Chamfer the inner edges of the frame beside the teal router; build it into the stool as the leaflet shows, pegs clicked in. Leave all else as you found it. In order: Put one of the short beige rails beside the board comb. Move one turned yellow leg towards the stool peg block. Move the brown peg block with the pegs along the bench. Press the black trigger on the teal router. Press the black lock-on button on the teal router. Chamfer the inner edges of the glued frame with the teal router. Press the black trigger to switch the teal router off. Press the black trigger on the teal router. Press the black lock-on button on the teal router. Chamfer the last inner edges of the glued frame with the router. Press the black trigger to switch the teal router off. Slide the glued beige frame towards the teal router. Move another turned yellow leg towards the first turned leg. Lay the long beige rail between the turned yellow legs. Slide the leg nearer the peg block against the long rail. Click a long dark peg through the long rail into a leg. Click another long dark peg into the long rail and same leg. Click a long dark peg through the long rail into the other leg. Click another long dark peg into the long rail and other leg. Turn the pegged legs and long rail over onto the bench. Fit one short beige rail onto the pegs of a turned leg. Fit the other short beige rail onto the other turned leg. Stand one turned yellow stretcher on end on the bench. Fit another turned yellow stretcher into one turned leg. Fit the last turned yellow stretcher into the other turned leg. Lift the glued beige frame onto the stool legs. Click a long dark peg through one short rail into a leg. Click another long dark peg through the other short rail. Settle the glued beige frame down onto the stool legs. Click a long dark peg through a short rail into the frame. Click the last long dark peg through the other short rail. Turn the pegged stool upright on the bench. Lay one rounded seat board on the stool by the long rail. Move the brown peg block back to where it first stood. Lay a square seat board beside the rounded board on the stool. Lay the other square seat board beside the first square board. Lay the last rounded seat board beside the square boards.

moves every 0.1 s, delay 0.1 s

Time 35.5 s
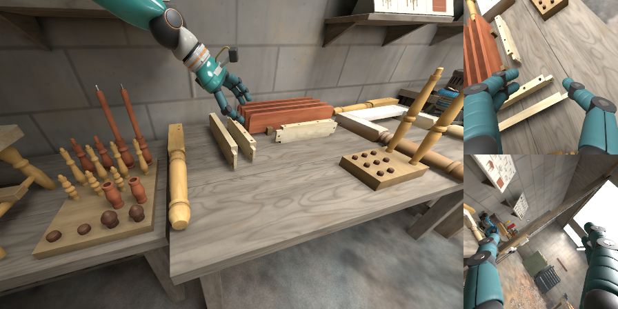C535 R637478262559465573517417447126t500425646i512574647m488574647e593521149 L509538364566574514483533407067t500543646i512459647m488458647e417454325 E535534

hold
hold
hold
hold
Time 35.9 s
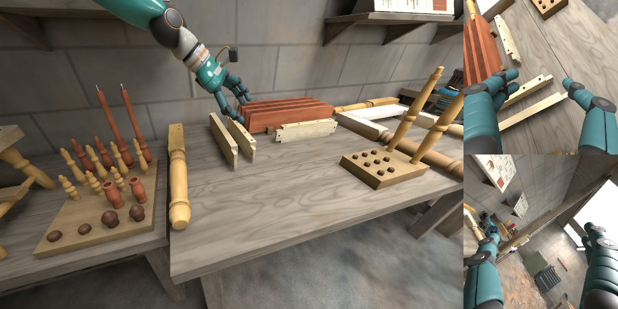C535 R637478262559465573517417447126t500425646i512574647m488574647e592521149 L508538364565574514483533407067t500543646i512459647m488458647e416454324 E535534

hold
hold
L502488507506503500500
L504476513511505500500
